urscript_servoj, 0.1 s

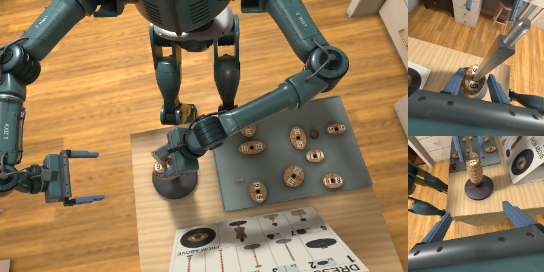R joints 88 37 -86 50 -48 93 -92, 563 -209 185, -21 67 -71, 96 30 0, 110. L joints 87 29 -89 91 -81 49 -17, 523 -28 173, 17 -65 -74, -97 -26 0, 52. Torso joints 366. Base. Camera 694 152 900, -33 -10 -94, -4 100 -9
servoj([1.5274, 0.6379, -1.5046, 0.8692, -0.8434, 1.6295, -1.6116]) # right
rq_move(0) # right
servoj([1.5236, 0.5087, -1.5498, 1.5969, -1.4154, 0.8598, -0.2897]) # left
rq_move(135) # left
set_torso([0.366])
set_base([0.000, 0.000, 0.0000])

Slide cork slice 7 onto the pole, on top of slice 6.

servoj([1.5278, 0.6384, -1.5046, 0.8710, -0.8435, 1.6289, -1.6104]) # right
servoj([1.5372, 0.5640, -1.5330, 1.6382, -1.3935, 0.8837, -0.3017]) # left
set_base([0.000, 0.000, 0.0005])
